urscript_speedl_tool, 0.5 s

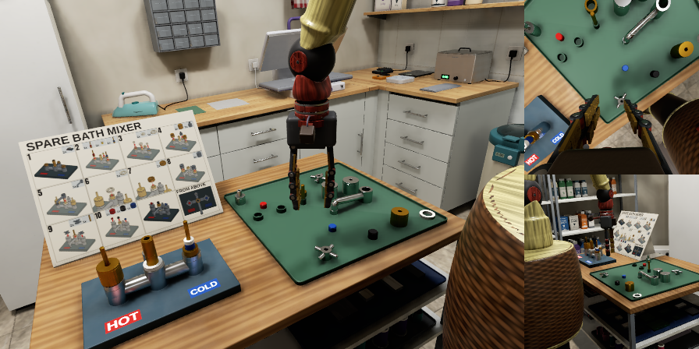R 79 349 618, -1 100 0, 98 1 -18, 50. Base. Camera 486, -3 42 91, 100 7 0

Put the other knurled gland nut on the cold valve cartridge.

speedl(in_tool([0.110, 0.198, 0.046, 0.00, 0.00, -0.48]), a=5)
rq_move(158)
set_base([0.000, 0.000, 0.000])
